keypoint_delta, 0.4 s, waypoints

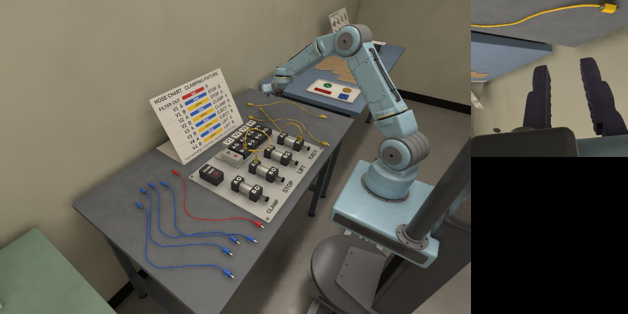R 194 614 1238, -9 76 64, -98 5 -19, 26. Base. Camera 747, -1 64 76, 100 1 0

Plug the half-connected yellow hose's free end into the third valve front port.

R499533522465489514468486501 B500500500
